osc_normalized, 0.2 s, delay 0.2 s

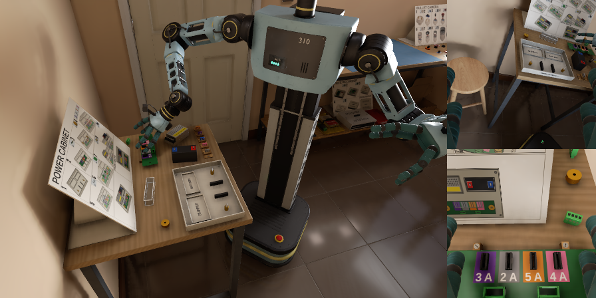R 434 -448 73, 57 -51 -64, -67 -74 0, 112, tips 19 -64 131, 19 64 131, -19 64 131, -19 -64 131. L 376 355 312, 51 -75 -42, -68 -65 35, 112, tips 19 66 131, 19 -66 131, -19 -66 131, -19 66 131. Base. Camera 1014 256 733, -67 -38 -64, -51 86 2

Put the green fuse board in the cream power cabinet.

[0.000, 0.001, -0.054, 0.000, 0.000, 0.000, -1.00, 0.000, 0.000, 0.000, 0.000, 0.000, 0.000, 0.000, 0.000, 0.000, 0.000, 0.000, 0.000, 0.000, 0.000, 0.000, 0.000, 0.000, 0.000, -1.00, 0.000, 0.000, 0.000, 0.000, 0.000, 0.000, 0.000, 0.000, 0.000, 0.000, 0.000, 0.000, 0.000, 0.000, 0.000]
